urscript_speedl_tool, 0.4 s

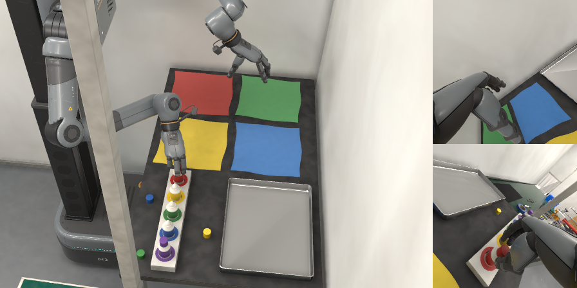R -95 1385 1169, 1 100 0, 17 0 -98, 37, tips 17 20 123, 26 73 124, 6 73 124, -13 40 65. L 131 1148 1364, 0 100 0, -100 0 9, 96, tips 17 13 122, 29 -106 123, 6 -107 125, -18 -107 121. Base. Camera 1492, 2 74 68, 100 -2 0

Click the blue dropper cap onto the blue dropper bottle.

speedl(in_tool([0.001, 0.000, -0.022, 0.00, 0.00, 0.00]), a=5) # right
rq_move(158) # right
set_thumb([0.000, 0.000, 0.000]) # right
set_index([0.000, 0.000, 0.000]) # right
set_middle([0.000, 0.000, 0.000]) # right
set_ring([0.001, 0.000, 0.002]) # right
speedl(in_tool([0.000, 0.000, 0.000, 0.00, 0.00, 0.00]), a=5) # left
rq_move(0) # left
set_thumb([0.000, 0.000, 0.000]) # left
set_index([0.000, 0.000, 0.000]) # left
set_middle([0.000, 0.000, 0.000]) # left
set_ring([0.000, 0.000, 0.000]) # left
set_base([0.000, 0.000, 0.000])
